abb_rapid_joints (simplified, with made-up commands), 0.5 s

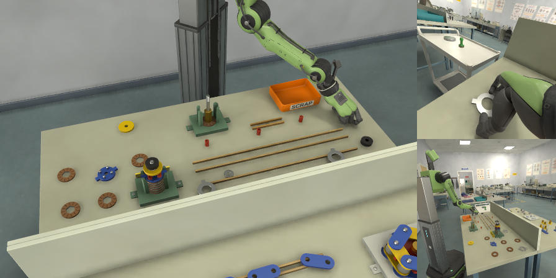R joints 16 2 52 -27 32, 575 -160 798, 15 30 -94, 90 -44 0, 30, tips 17 16 107, 16 79 108, 6 44 72, -10 40 64. Torso joints 882. Base. Camera 650 -1279 1749, -35 60 -72, 87 49 -1
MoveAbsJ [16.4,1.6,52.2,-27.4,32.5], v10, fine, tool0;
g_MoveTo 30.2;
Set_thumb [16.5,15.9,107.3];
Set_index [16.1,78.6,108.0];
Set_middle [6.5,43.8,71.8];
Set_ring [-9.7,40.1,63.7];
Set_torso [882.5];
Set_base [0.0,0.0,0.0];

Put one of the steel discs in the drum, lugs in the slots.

MoveAbsJ [11.9,2.6,66.9,-38.0,33.6], v150, fine, tool0;
g_MoveTo 15.3;
Set_thumb [15.9,19.2,107.2];
Set_index [16.7,74.4,107.1];
Set_middle [6.5,43.9,66.6];
Set_ring [-9.7,40.7,58.5];
